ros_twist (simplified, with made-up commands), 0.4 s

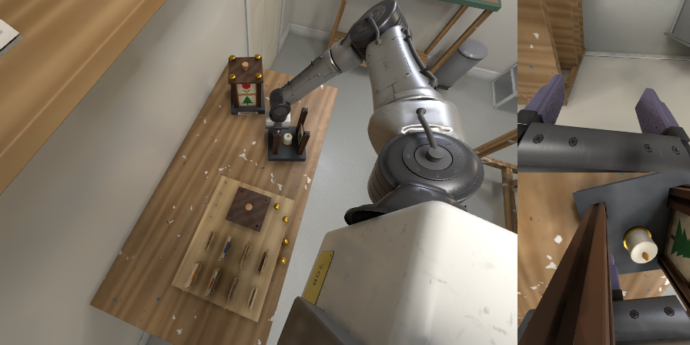R 348 -517 113, 0 0 -100, -89 -45 0, 4. L 279 518 287, 0 0 -100, 0 100 0, 94. Base. Head -62 68. Camera 186 -50 861, 17 -33 -93, -89 -46 0

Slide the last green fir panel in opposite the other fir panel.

right_twist: {linear: {x: 0.000, y: 0.002, z: 0.000}, angular: {x: 0.00, y: 0.00, z: 0.00}}
right_gripper: {position: 0.018}
left_twist: {linear: {x: 0.000, y: 0.000, z: 0.000}, angular: {x: 0.00, y: 0.00, z: 0.00}}
left_gripper: {position: 0.094}
cmd_vel: {linear: {x: 0.000, y: 0.000}, angular: {z: 0.000}}
head: {pan: 0.00, tilt: 0.00}
